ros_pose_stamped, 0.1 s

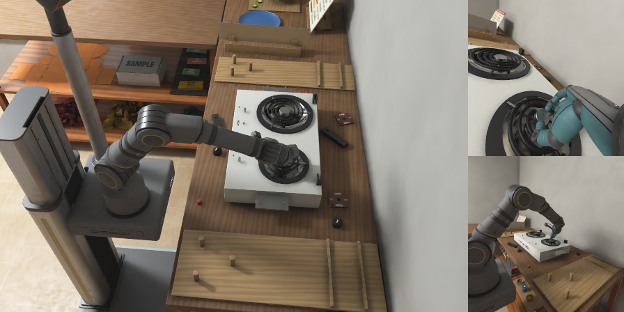R 552 139 103, -17 35 -92, 88 48 2, 13, tips 14 21 91, 14 56 92, 5 38 53. Base. Camera 480 -794 1140, -6 67 -74, 100 9 0
pose: {position: {x: 0.5524, y: 0.1385, z: 0.1027}, orientation: {x: -0.501, y: -0.843, z: -0.108, w: 0.165}}
gripper: {position: 0.0132}
thumb: {thumb_x: 0.0144, thumb_y: 0.0209, thumb_z: 0.0911}
index: {index_x: 0.0143, index_y: 0.0555, index_z: 0.0925}
middle: {middle_x: 0.0052, middle_y: 0.0379, middle_z: 0.0531}
base: {forward: 0.0000, left: 0.0000, turn_left: 0.000}

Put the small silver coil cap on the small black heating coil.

pose: {position: {x: 0.5512, y: 0.1387, z: 0.0953}, orientation: {x: -0.502, y: -0.843, z: -0.098, w: 0.166}}
gripper: {position: 0.0000}
thumb: {thumb_x: 0.0137, thumb_y: 0.0239, thumb_z: 0.0891}
index: {index_x: 0.0153, index_y: 0.0494, index_z: 0.0896}
middle: {middle_x: 0.0052, middle_y: 0.0379, middle_z: 0.0530}
base: {forward: 0.0000, left: 0.0001, turn_left: 0.000}
